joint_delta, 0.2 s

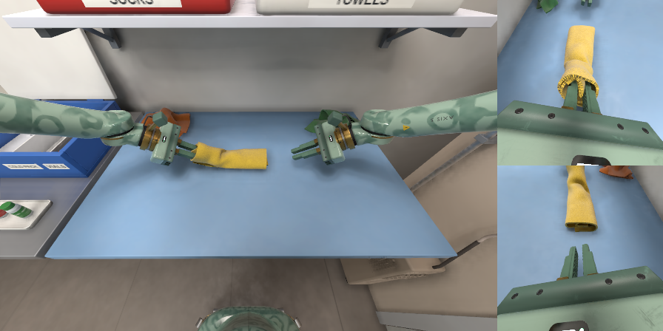R joints 130 42 -147 97 -160 -37 -122, 565 -148 856, 14 79 -60, 94 8 32, 11. L joints 130 43 -147 98 -162 -35 -122, 563 152 857, 15 -79 -60, -94 7 -33, 11. Torso joints 200. Base. Head 0 50. Camera 207 0 1228, 64 0 -77, 0 -100 0

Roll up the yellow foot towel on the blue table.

R496492516499538541538510 L492491519498537541532510
